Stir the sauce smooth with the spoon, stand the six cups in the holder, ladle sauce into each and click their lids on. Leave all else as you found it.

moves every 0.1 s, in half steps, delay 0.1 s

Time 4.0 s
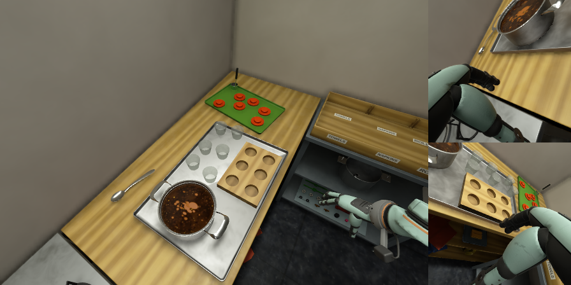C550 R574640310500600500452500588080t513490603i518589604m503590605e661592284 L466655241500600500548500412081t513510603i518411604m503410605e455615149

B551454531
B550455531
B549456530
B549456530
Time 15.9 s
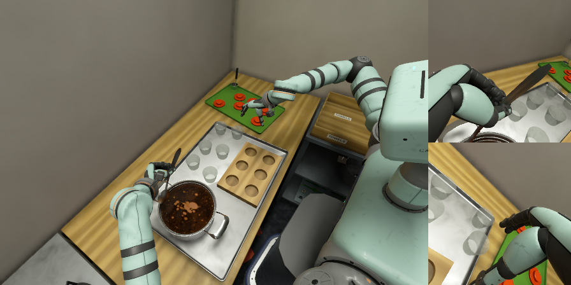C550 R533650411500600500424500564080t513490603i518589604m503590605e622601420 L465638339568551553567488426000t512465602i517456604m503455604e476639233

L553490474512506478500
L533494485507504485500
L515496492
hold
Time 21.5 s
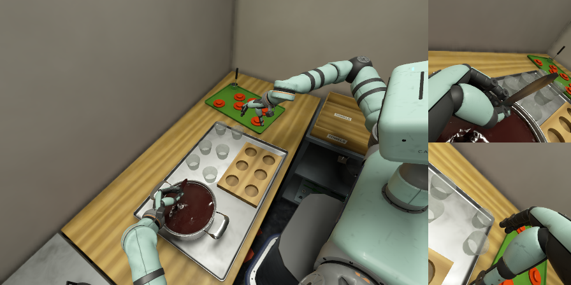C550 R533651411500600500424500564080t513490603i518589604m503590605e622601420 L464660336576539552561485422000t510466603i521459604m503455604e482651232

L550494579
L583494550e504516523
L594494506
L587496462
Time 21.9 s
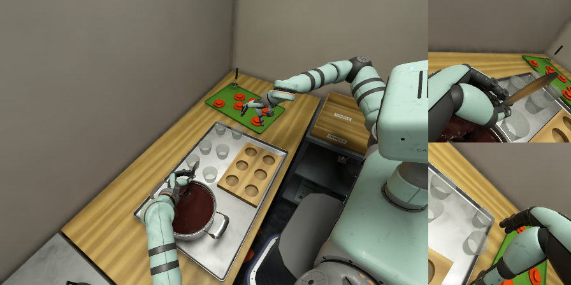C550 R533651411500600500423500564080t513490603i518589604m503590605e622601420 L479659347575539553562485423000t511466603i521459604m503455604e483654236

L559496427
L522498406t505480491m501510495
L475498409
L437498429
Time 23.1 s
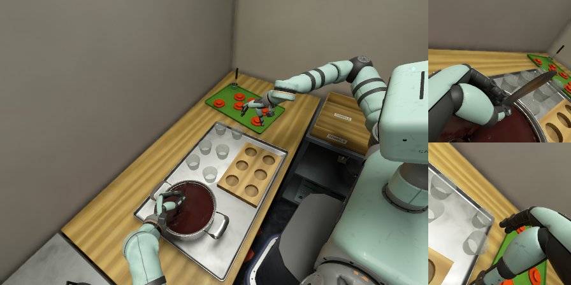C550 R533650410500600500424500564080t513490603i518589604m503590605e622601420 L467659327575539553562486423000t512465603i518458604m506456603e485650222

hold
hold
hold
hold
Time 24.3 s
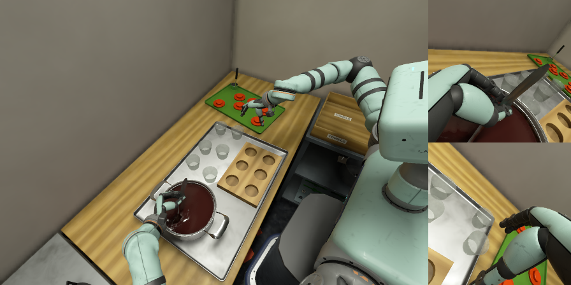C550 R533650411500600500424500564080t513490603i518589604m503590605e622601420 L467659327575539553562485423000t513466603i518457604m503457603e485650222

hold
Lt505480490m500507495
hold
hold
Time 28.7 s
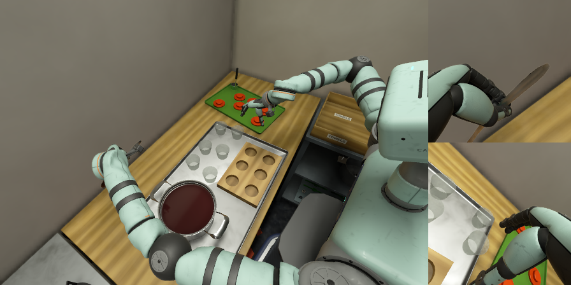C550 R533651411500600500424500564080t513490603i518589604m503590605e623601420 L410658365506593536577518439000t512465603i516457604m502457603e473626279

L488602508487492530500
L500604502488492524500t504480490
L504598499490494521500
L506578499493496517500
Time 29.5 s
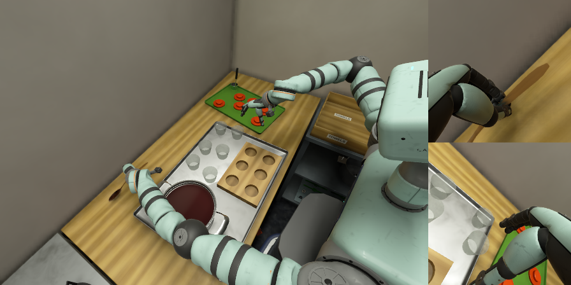C550 R533650411500600500424500564080t513490603i518589604m503590605e623601420 L407691367482595526576530442000t511466603i515457604m502457603e482638289

Lt500501500i500499500m500499500
L507496493t501501500m500498500
L509496493t501501500i501498500m499498500
L510496491t501501500i500498500m499498500
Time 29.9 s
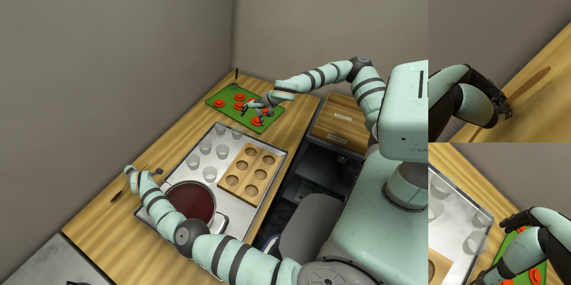C550 R533650411500600500424500564080t513490603i518589604m503590605e623601420 L408691366482595525576530442001t511468603i516455604m502454603e481639288

L510494491t501505500i500493500m499494500
Lt501512500i501488500m500489501
Lt501512501i501489501m501489502
Lt501508501
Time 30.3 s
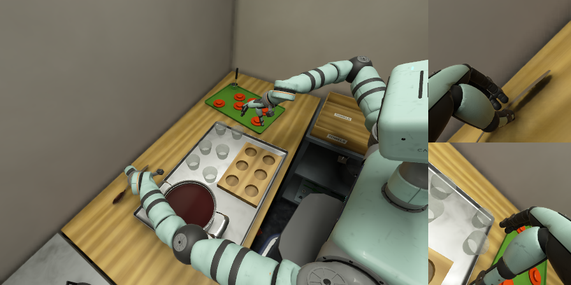C550 R533650411500600500424500564080t513490603i518589604m503590605e623601420 L408691366482595525576530442020t512477604i517444604m502445604e480640285

Lt500503501i501497501m502496501
hold
hold
L507496495
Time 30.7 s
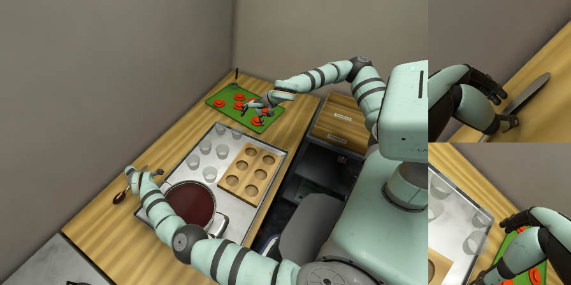C550 R533650411500600500424500564080t513490603i518589604m503590605e623601420 L408691366482595525576530442027t512481605i517442605m503441605e480640285

hold
hold
L505494497
hold
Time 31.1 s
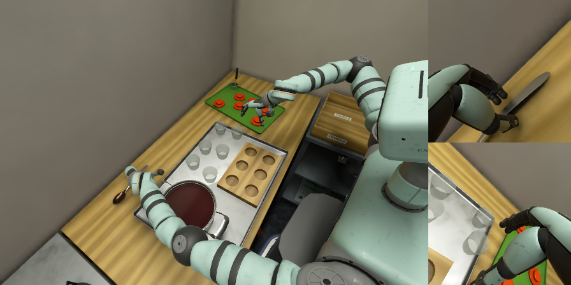C550 R533650411500600500424500564080t513490603i518589604m503590605e623601420 L409691365482595525576530442027t512481605i517442605m504441605e480640285

hold
L505482497
L505464497
L505438497
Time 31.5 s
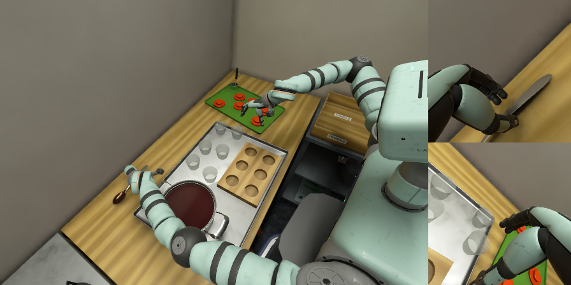C550 R533651411500600500424500564080t513490603i518589604m503590605e623601420 L409688365482595525576530442027t512481605i517442605m504441605e479640283

L505414495
L508400491500504500500e476462472
L511396484498508500500
L518402465498518500500
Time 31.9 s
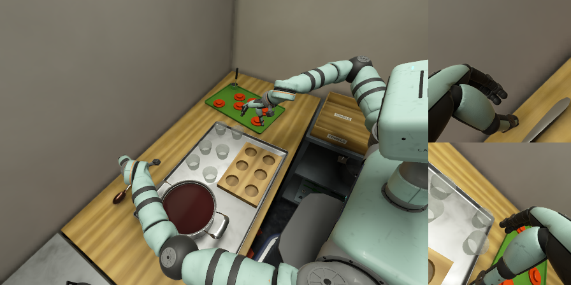C550 R533650411500600500424500564080t513490603i518589604m503590605e623600420 L410667364482595525574530440027t512481605i517442605m504441605e474633275

L527414448496528501500
L533430437495534503500
L534444431496536501500
L534450429494538501500
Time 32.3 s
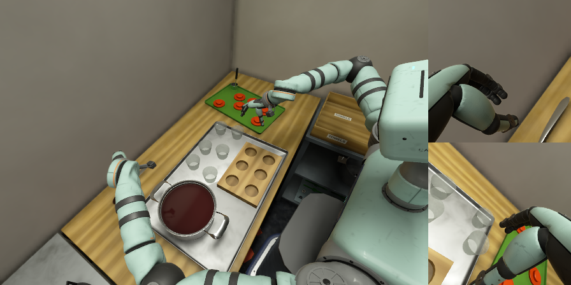C550 R533650411500600500424500564080t513490603i518589604m503590605e623600420 L416652351486596526557529423027t512481605i517442605m504441605e469627257

L536450429494538501500
L536452429494538501500
L534452429496540501500
L534450431496540501500
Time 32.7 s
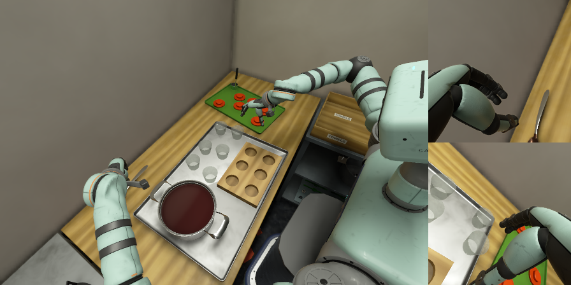C550 R533650411500600500424500564080t513490603i518589604m503590605e623600420 L424642335491596525532526409027t512481605i517442605m504441605e470622241

L534450431494538501500
L536450431494538501500
L536452429494538501500
L534452429494538501500
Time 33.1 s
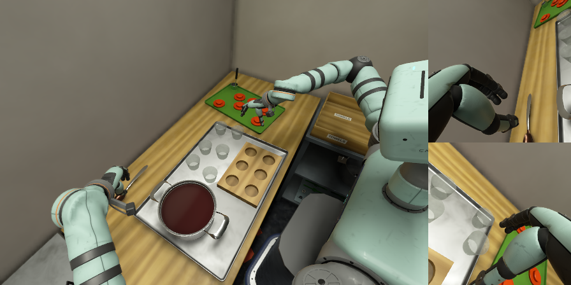C550 R533650411500600500424500564080t513490603i518589604m503590605e623601420 L431631320495597522504522403027t512481605i517442605m504441605e472616231

L534452431494538499500
L534452433496538499500
L531454438496534501500
L524464451496526501500
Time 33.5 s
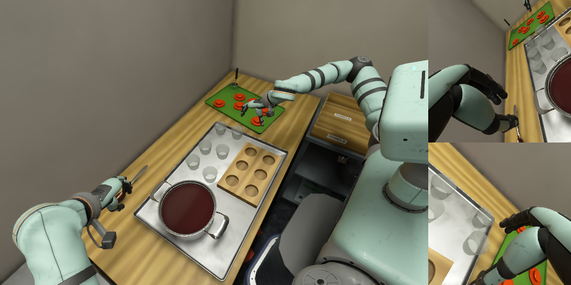C550 R533650411500600500424500564080t513490603i518589604m503590605e623601420 L438622305500598519477518404027t512481605i517442605m504441605e474610224

L517478468498518500500
L509488485
L503494496
hold
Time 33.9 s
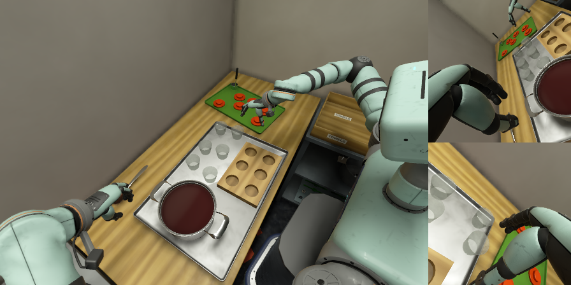C550 R533650411500600500424500564080t513490603i518589604m503590605e622601420 L440619301501598518470518406027t512481605i517442605m504441605e475609223

hold
hold
hold
hold
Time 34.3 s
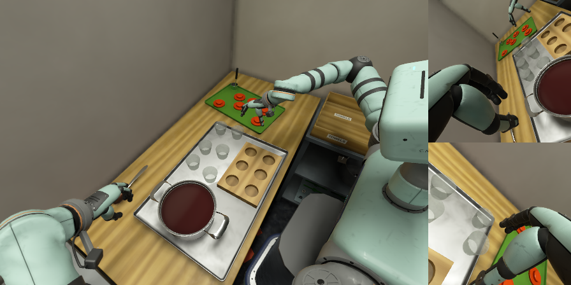C550 R533650411500600500424500564080t513490603i518589604m503590605e622601420 L440619301501598518470518406027t512481605i517442605m504441605e475609223

L502498502
hold
hold
hold
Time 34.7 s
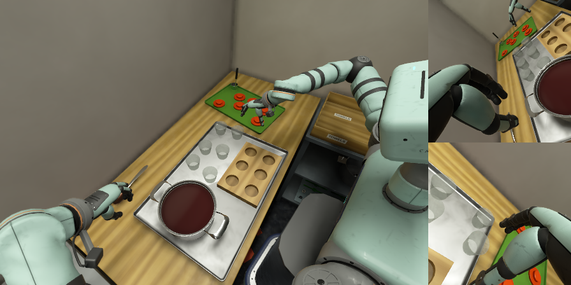C550 R533650411500600500424500564080t513490603i518589604m503590605e622601420 L440619302501598518470518406027t512481605i517442605m504441605e475609223

R502498498
R499498492496500501500
R493500481487502504500e492502501
R487502467477504506500e488498500
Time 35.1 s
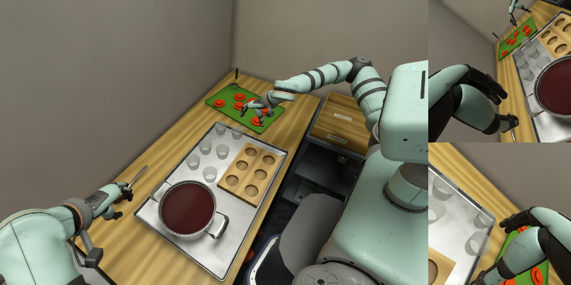C550 R532651407498600493424503565080t513490603i518589604m503590605e622601420 L440619302501598518470518406027t512481605i517442605m504441605e475609223

R483502455466508509500e484500499
R477500441456510511500e486510502
R473496429447514511500e480508501
R469490418438518510500e474504500
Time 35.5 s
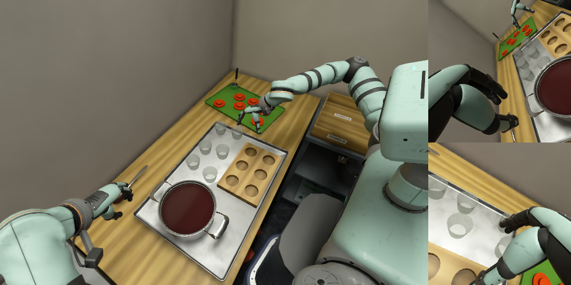C550 R526651395490593464428518567080t513490603i518589604m503590605e619601420 L440619302501598518470518406027t512481605i517442605m504441605e474609223

R465476409426522508500e472506499
R461464404416528506500e472510499
R457448406406534503500e472510499
R452434409397538497500e470510499
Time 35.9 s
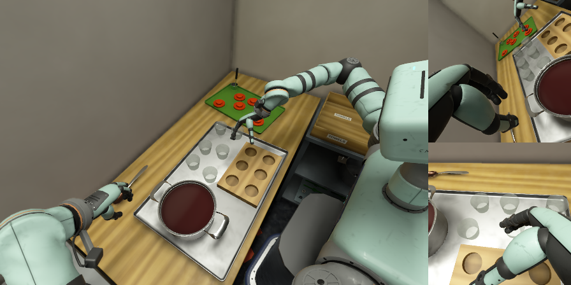C550 R517643373474555421441556558080t513490603i518589604m503590605e613602420 L440619302501598518470518406027t512481605i517442605m504441605e475609223

R449422418390544490500e462510496
R444412436383548482500e466510496
R439406455378552476500e463510494
R433410477374552467500e461510493
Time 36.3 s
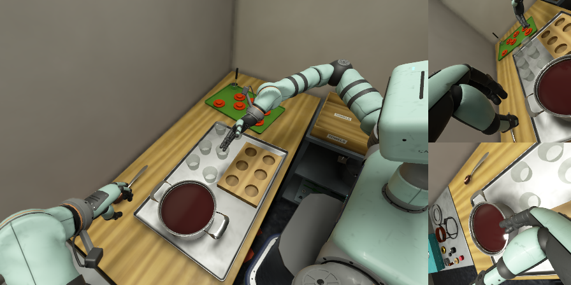C550 R503622358445485418464593507080t513490603i518589604m503590605e605603419 L440619302501598518470518406027t512481605i517442605m504441605e475609223

R429422500369554460500e459512491
R428440520368554454500e461514491
R431460535369554450500
R436486544367554445500
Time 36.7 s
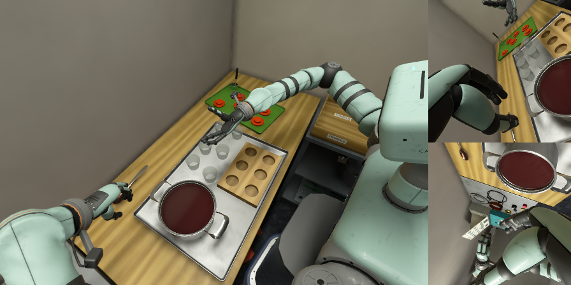C550 R485609364411458483481569430080t513490603i518589604m503590605e596605417 L440619302501598518470518406027t512481605i517442605m504441605e474609223

R444512545371554444500
R454536543376554441500
R468554535382554442500
R482568523390554443500
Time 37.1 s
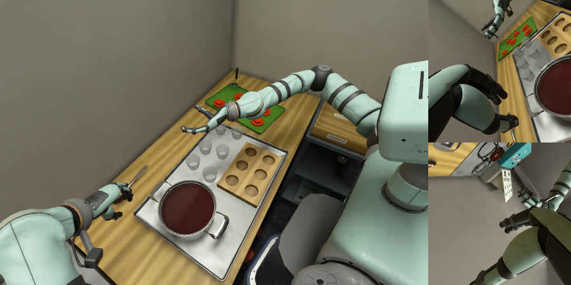C550 R474618375409513540460497409080t513490603i518589604m503590605e587606413 L440619302501598518470518406027t512481605i517442605m504441605e475609223

R496578513398554442500
R508578499408552444500e468502483
R518572489419550448500e470498483
R528568480431548450500e472500483
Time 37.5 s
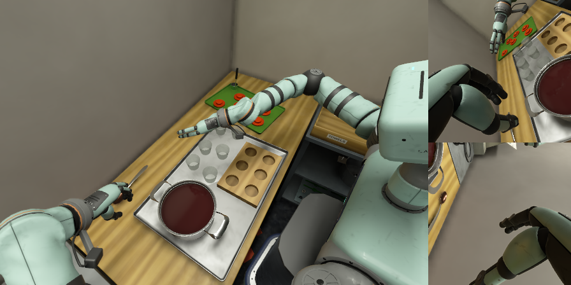C550 R476640375450580534417469454080t513490603i518589604m503590605e581607410 L440619302501598518470518406027t512481605i517442605m504441605e475609223

R533560475441544454500
R533548473450540457500
R533540473460534461500
R533530475469528468500
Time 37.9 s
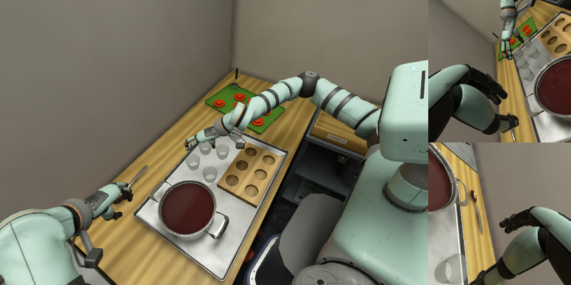C550 R483650369482597514402484486080t513490603i518589604m503590605e576607407 L440619302501598518470518406027t512481605i517442605m504441605e475609223

R528522478476524474500
R521514483483518479500e487506492
R516508489488510486500
R509502495495504493500
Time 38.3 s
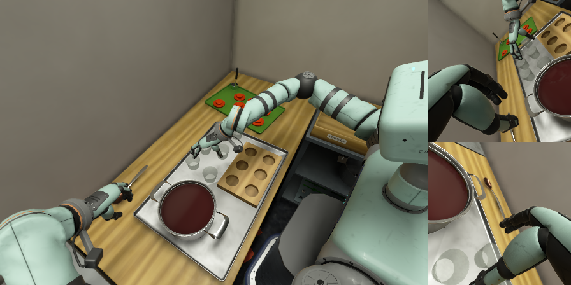C550 R488655364499600500400499501080t513490603i518589604m503590605e574607406 L440619301501598518470518406027t512481605i517442605m504441605e474609223

hold
hold
hold
hold
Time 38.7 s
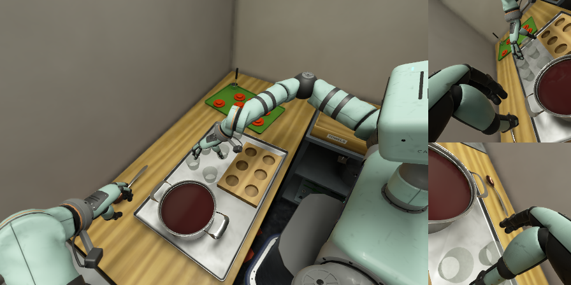C550 R488655364500600500400500501080t513490603i518589604m503590605e574607406 L440619302501598518470518406027t512481605i517442605m504441605e475609223

R506496499
R506494499
hold
hold
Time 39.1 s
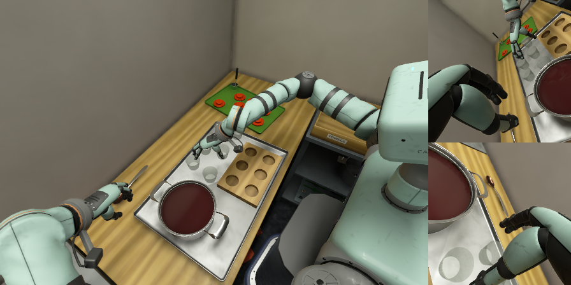C550 R489655364500600500400500501080t513490603i518589604m503590605e574607406 L440619302501598518470518406027t512481605i517442605m504441605e474609223

R504508501t500501500i500499500m500499500
R504522501t500505501i500495501m500495500
R502544498t500504501i500495501
R502564500t500504501i500497501m500499500
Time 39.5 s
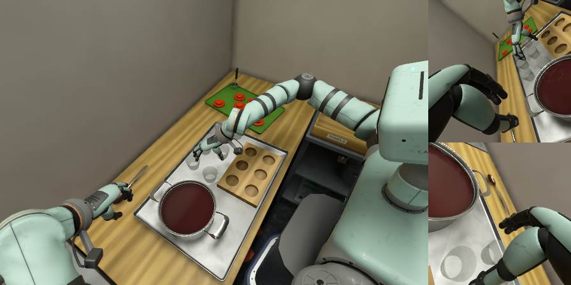C550 R489660364500600500400500501079t513493604i518585605m503586605e574610406 L440619301501598518470518406027t512481605i517442605m504441605e475609223

R504578501i500499500m500498500
R504580499
R504568499
R504554499t500503500i500498500m500498500
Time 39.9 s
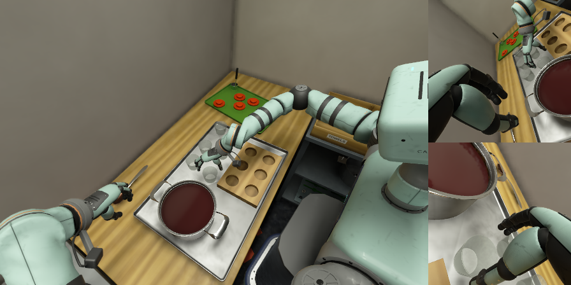C550 R489677364500600500400500501076t513495605i518584605m503584605e574621405 L440619302501598518470518406027t512481605i517442605m504441605e474609223

R504538499t500508500i500492500m500492500
R502524500t500511500i500488500m500488500
R502512500t500503500i500498500m500499500
Ri500499500m500499500
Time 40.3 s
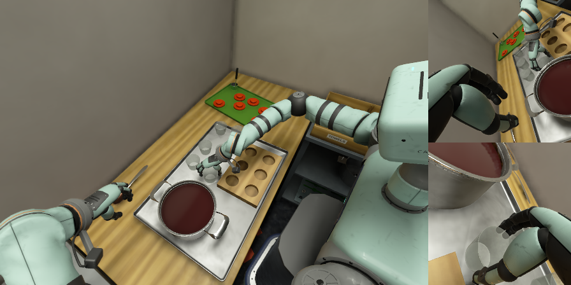C550 R489684364500600500400500501058t513504605i518574605m504576605e574626404 L440619302501598518470518406027t512481605i517442605m504441605e475609223

Rt500503500i500497500m500496500
Rt500504500i500496500m500497500
Rt500501500i500499500
R504494501i500499500m500499500
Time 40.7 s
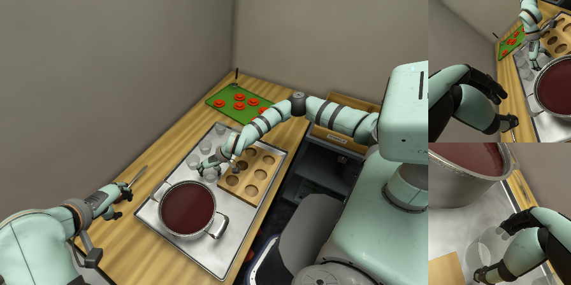C550 R489684364500600500400500501057t513505605i518574605m504574605e574626404 L440619302501598518470518406027t512481605i517442605m504441605e474609223

R504486501t500504500i500496500m500498500
R504472499t500508500i500494500m500497500
R511450496500496500500
R522434491498490500500t500508500i500494500m500497500
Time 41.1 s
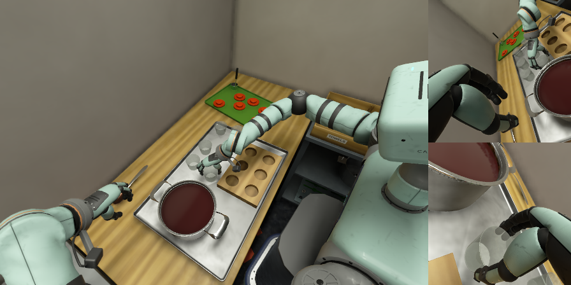C550 R490678364500600500400500500054t513505605i518572605m504573605e575622405 L440619302501598518470518406027t512481605i517442605m504441605e474609223

R550446482498480500500m500496500
R578470470500472500500
R591484465500468500500e546486530
R593494463498466500500e546490526
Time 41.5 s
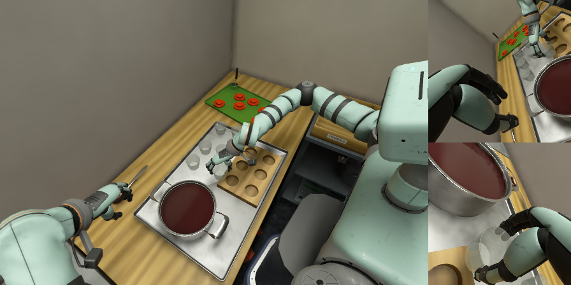C550 R504671358499600500402499481054t513506605i518572605m504572606e583617411 L440619302501598518470518406027t512481605i517442605m504441605e474609223

R596500461498466500500
R594500461500468498500
R587502464500470498500
R576506470498474498500
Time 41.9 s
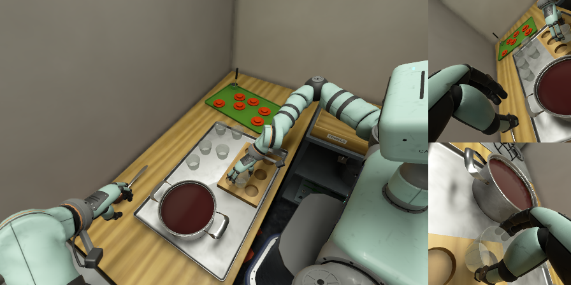C550 R523671350499600501409499458054t513506605i518572605m504572606e592617415 L440619301501598518470518406027t512481605i517442605m504441605e475609223

R552512480498482498500
R528514489498490500500
R511508496
R504502499
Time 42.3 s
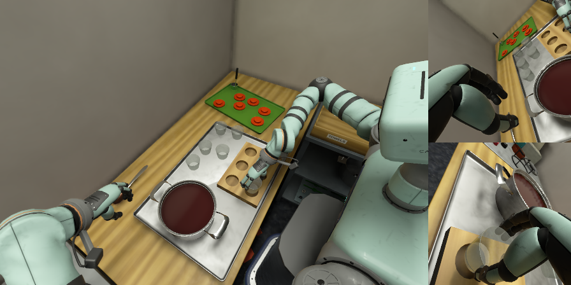C550 R530674347499600499413499450054t513506605i518572605m504572606e596619416 L440619302501598518470518406027t512481605i517442605m504441605e474609223

hold
hold
R504504501
R504514501
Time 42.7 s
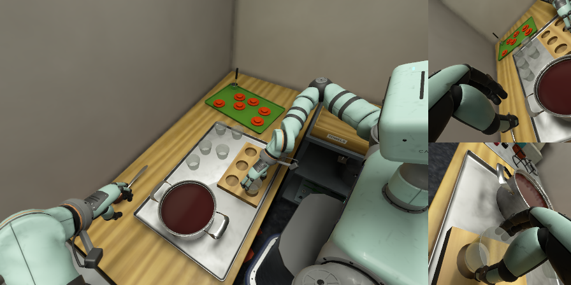C550 R530674347499600499413499450054t513506605i518572605m504572606e596619416 L440619301501598518470518406027t512481605i517442605m504441605e475609223

R502522500
R502528500
R504524499
R504516499t501506500i500496500m500498500
